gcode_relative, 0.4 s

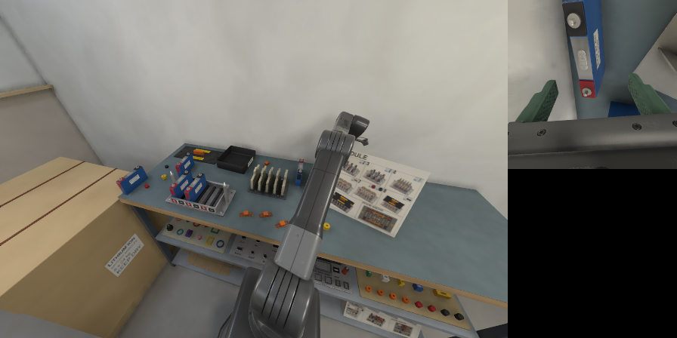R 835 -181 142, 24 20 -95, -96 -9 -26, 87. Base. Head 17 38. Camera -85 25 684, 75 23 -62, 29 -96 0

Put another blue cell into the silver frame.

G91 G1 X2.3 Y-7.6 Z-41.4 A0.1 B0.2 C1.3 S86.6
